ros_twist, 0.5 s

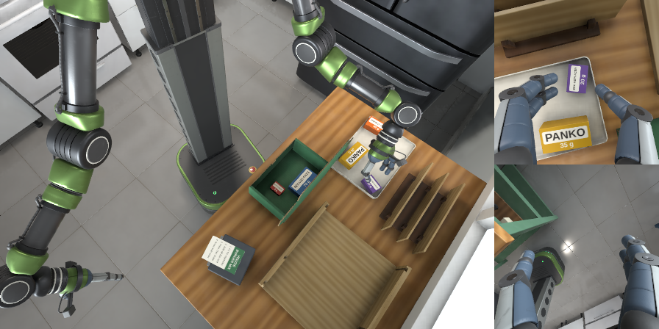R 427 -634 92, 6 -5 -100, -29 -96 3, 126, tips 0 -75 146, 12 74 147, -12 74 147. L 627 320 83, 40 -3 -92, -7 -100 0, 56, tips 0 37 145, 12 -36 147, -12 -36 147. Base. Camera 681 -261 993, -33 22 -92, 55 84 0

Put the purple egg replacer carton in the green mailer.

right_twist: {linear: {x: 0.000, y: 0.000, z: 0.000}, angular: {x: 0.00, y: 0.00, z: 0.00}}
right_gripper: {position: 0.126}
right_thumb: {thumb_x: 0.000, thumb_y: 0.000, thumb_z: 0.000}
right_index: {index_x: 0.000, index_y: 0.000, index_z: 0.000}
right_middle: {middle_x: 0.000, middle_y: 0.000, middle_z: 0.000}
left_twist: {linear: {x: 0.012, y: 0.009, z: -0.073}, angular: {x: 0.00, y: 0.00, z: 0.00}}
left_gripper: {position: 0.056}
left_thumb: {thumb_x: 0.000, thumb_y: 0.000, thumb_z: 0.000}
left_index: {index_x: 0.000, index_y: 0.000, index_z: 0.000}
left_middle: {middle_x: 0.000, middle_y: 0.000, middle_z: 0.000}
cmd_vel: {linear: {x: 0.000, y: 0.000}, angular: {z: 0.000}}
